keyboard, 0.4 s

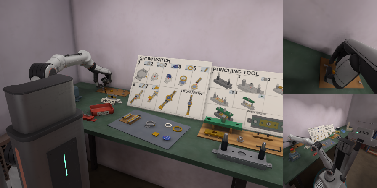R -280 517 1511, 7 99 9, 69 -11 71, 2, tips 24 50 155, 26 84 156, 9 62 106, -14 57 94, -30 55 85. Base. Camera 539, 0 35 93, 100 0 0

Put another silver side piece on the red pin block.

> f4 w3 q1 x1 thumb 0 2 0 index 0 -1 0
